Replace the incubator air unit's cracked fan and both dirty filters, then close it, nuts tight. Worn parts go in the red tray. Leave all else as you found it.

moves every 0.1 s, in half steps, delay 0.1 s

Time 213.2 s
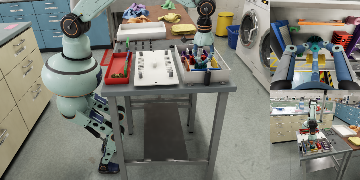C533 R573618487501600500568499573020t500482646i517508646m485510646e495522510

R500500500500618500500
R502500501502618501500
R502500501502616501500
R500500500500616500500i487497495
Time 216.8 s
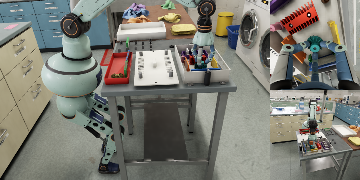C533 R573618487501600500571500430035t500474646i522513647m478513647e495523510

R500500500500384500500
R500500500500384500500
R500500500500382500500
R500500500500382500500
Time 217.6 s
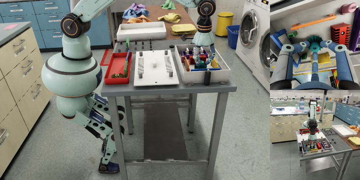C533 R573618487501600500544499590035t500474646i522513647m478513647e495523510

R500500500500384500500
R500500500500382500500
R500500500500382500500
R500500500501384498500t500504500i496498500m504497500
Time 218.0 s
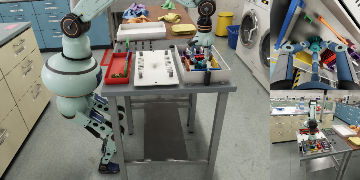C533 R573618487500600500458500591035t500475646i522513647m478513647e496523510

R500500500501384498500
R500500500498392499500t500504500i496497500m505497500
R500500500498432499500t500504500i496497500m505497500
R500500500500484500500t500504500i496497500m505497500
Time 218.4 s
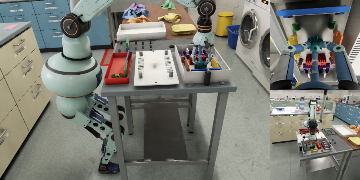C533 R573618487501600500413501549025t500479646i518510647m482510647e495522510

R500500500500546500500t500504500i495498500m502499500
R500502500500594500500t500501499i497499498m503498498
R500502500500616500500t500505498i492496496m508495496
R500502500500616500500t500508496i488494493m512492493
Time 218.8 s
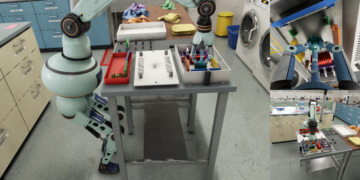C533 R573618487501600500454500589022t500481646i517509647m484509647e495523510

R500500500500618500500t500509496i487494494m513492493
R500500500502618501500i487494494
R500500500502620501500m512493494
R500500500500618500500
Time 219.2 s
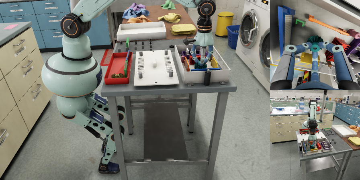C533 R573618487501600500550499586021t500481646i516509646m485508646e496523510

R499500502500616500500
R499500502500618500500
R500500500500616500500
R500500500500620500500
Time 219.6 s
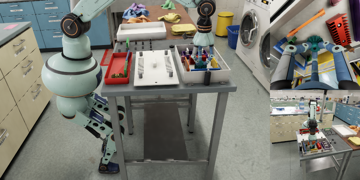C533 R573618487501600500599499515020t500481646i516509646m484508646e495523510

R500500500502618501500
R499500502502620501500
R501500503500618500500
R502500501500616500500
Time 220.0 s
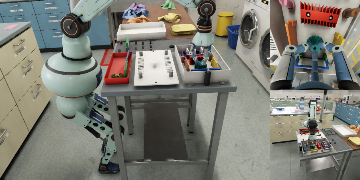C533 R573618487500600500579500439021t500481646i516509646m484508646e496523510

R502500501500616500500
R502500501500616500500
R502500501500618500500
R502500501500618500500
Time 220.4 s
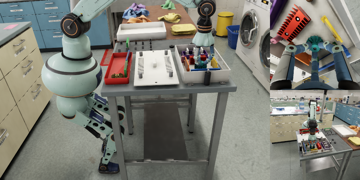C533 R573618487500600500503500400021t500481646i516509646m484508646e496523510

R502500501500616500500
R502500501500616500500
R502500501498618499500
R502500501498616499500
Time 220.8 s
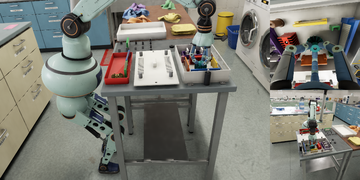C533 R573618487500600500424500435020t500481646i516509646m484508646e496523510

R500500500500616500500
R500500500500610500500
R500500500500566500500
R500500500500524500500
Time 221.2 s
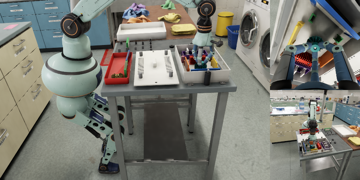C533 R573618487501600500400501504020t500481646i516509646m484508646e496523510

Rt500507497i490494495m510495495
Rt500505498i492495496m509496496
Rt500504498i494497497m507497497
R501498498500498500500t500502499i498499499m502499499
R501498498500496500500t500499500i500501500m499500500
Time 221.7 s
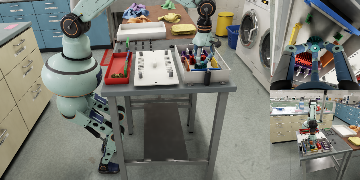C533 R573618487501600500400501504022t500481646i517510647m483509647e496523510

R500498500500494500500t500497500i502501500m497501500
R500498500500488500500t500495500i504502500m496502500
R500500500500448500500t500494500i505503499m495504499
R500500500500406500500t500497500i504502500m496503500
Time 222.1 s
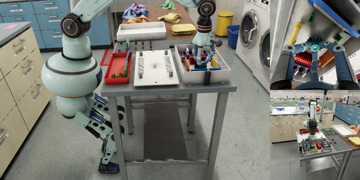C533 R573618487501600500401501486030t500476646i520511646m480511647e496523510

R500500500500386500500m498502500
R500500500501382498500
R500500500501382498500
R500500500500384500500
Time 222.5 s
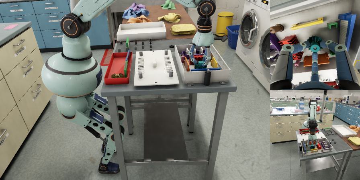C533 R573618487501600500457501410035t500475646i522512646m478513647e495522510

R500500500500382500500
R500500500500382500500
R500500500500380500500
R500500500500386500500
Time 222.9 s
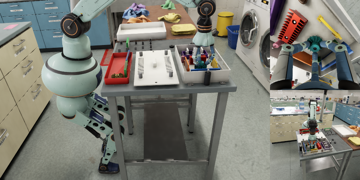C533 R573618487501600500535500406035t500475646i522512646m478513647e495523510

R500500500500386500500
R500500500500382500500
R500500500500382500500
R500500500500384500500
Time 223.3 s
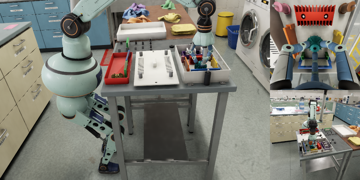C533 R573618487501600500594499467035t500475646i522512646m478513647e495523510

R500500500500382500500
R500500500500382500500
R500500500500384500500
R500500500500384500500
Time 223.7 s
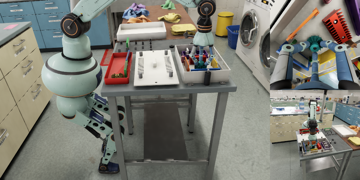C533 R573618487501600500578499562035t500475646i522512646m478513647e496523510

R500500500500382500500
R500500500500384500500
R500500500501384498500
R500500500501384498500
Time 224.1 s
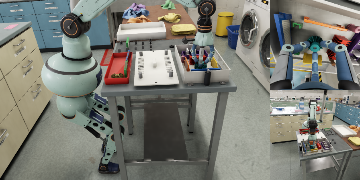C533 R573618487501600501512499599035t500475646i522512646m478513647e495523510

R500500500498382499500
R500500500498384499500t500504500i496498500m504498500
R500500500500384500500
R500500500500394500500i496498500m504498500
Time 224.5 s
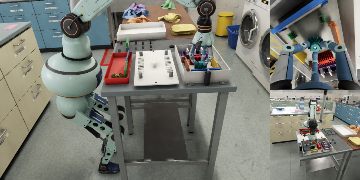C533 R573618487501600500430500571029t500478646i520511647m480512647e495523510

R500500500500434500500t500504501i496498500m504497500
R500500500500484500500i496498500m504497500
R500500500500546500500t500504500i499500500m504497500
R500502500500596500500t500501499i498499499m502499499
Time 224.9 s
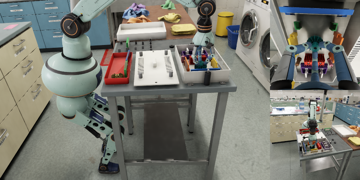C533 R573618487501600500421500562023t500481647i518510647m483510647e495523510

R500502500500612500500t500505498i493496497m506496497
R500502500500618500500t500508496i488494494m510493494
R500500500500618500500t500510495i487493493m512491493
R500500500500618500500
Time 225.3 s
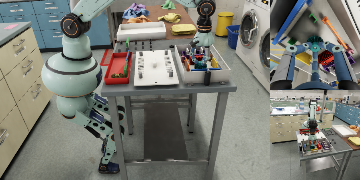C533 R573618487501600500508500600021t500482646i516509646m485510646e495522510

R500500500502616501500i488494494m511491494
R500500500502618501500
R500500500500618500500t500510496i489494495
R500498500500620500500
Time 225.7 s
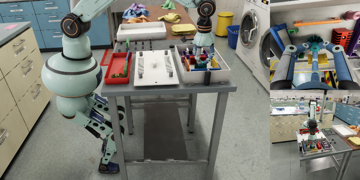C533 R573618487501600500576499564021t500482646i516509646m485509646e495523510

R500498500502616501500
R500500500502616501500
R499500502500618500500
R499500502500618500500
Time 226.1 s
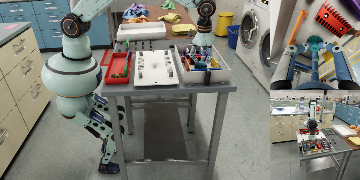C533 R573618487501600500598499481021t500481646i516509646m484509646e495523510

R500500500500618500500
R500500500502616501500
R501500503502618501500
R501500503500618500500
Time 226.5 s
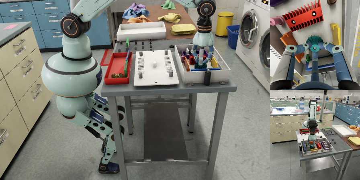C533 R573618487501600500536500407020t500482646i515510646m484509646e496523510

R501500503500618500500
R502500501500616500500
R502500501500620500500i490492495m511490494
R502500501500620500500
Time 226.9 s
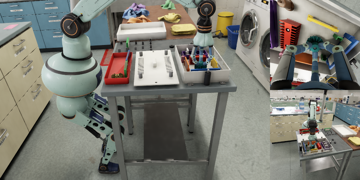C533 R573618487501600500460500408020t500482646i515510646m484510646e496523510

R502500501500618500500
R502500501500616500500
R502500501500618500500
R502500501500608500500
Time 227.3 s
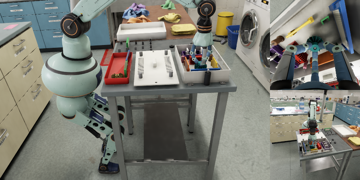C533 R573618487500600501401501484021t500482646i516510646m484509646e496523510

R502500501500566500500
R502500501500526500500
hold
hold
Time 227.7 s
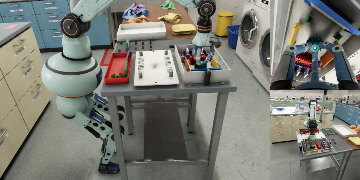C533 R573618487500600501400500505021t500482646i516509646m484509646e496523510

R503500499498496499500t500507497i492494496m508492495
R503500499498494499500t500502499i497498499m503497499
R502500501501494498500t500499500i501500500m499500500
R500500500501486498500t500497500i503501500m497502500
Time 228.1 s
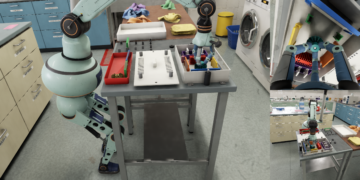C533 R573618487501600500400501503023t500481646i517510647m484510647e495523510

R500500500500446500500t500495500i504502500m496502500
R502500501500406500500t500494500i505502500m494503500
R500500500500388500500t500496500i504502500m496502500
R501500498500384500500
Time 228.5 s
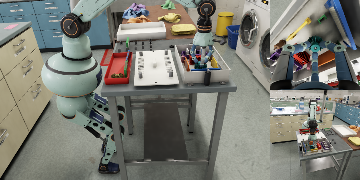C533 R573618487501600500416501446034t500475646i521512647m478513647e496523510

R501500498500382500500
R500500500500384500500
R500500500500384500500
R500500500500384500500
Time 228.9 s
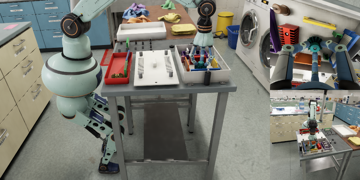C533 R573618487500600500501500400035t500475646i522513647m478513647e496523510

R500500500501384498500
R500500500501382498500
R498500499500382500500
R500500500500382500500
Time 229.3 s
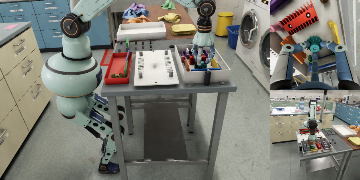C533 R573618487501600500571500430035t500475646i522513647m478513647e495523510

R500500500500386500500
R500500500498384499500t500504500i495497500m504497500
R500500500498382499500
R500500500500392500500t500504500m505497500
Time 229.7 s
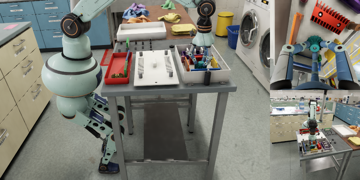C533 R573618487501600500599499511029t500477646i520511647m480511647e495522510

R500500500500432500500t500504500i495497500m505498500
R500500500500484500500t500504500i495497500m505498500
R500500500500546500500t500499500i495497500m505497500
R500502500500594500500t500502499i496498498m504498498
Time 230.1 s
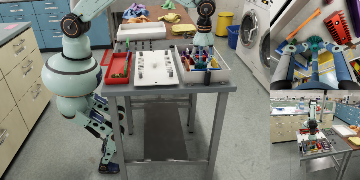C533 R573618487501600500597499525023t500479647i517509648m484510648e495522510

R500502500500614500500t500506497i491496495m507494495
R500502500502618501500t500510496i487494493m512492493
R500500500502618501500i487494493m512492493
R500500500500618500500
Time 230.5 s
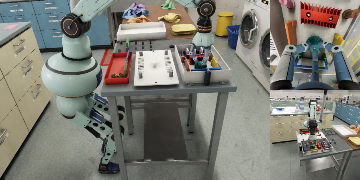C533 R573619487501600500574500432021t500481646i516507646m485510646e496523510

R500500500500616500500m512492493
R500500500500620500500i487495494
R500500500500618500500
R499498502500618500500
